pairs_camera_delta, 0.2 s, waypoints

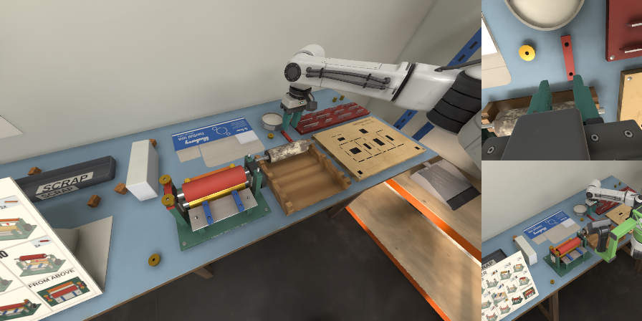R 194 -142 636, 0 65 76, 92 -29 26, 32. Base. Head -25 50. Camera 477, 0 -64 -76

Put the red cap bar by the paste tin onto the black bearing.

position x=+8 y=+4 z=+28 rotation rx=+0.4 ry=+0.1 rz=-0.1 | base forward=+0 left=+0 turn_left=+0.0
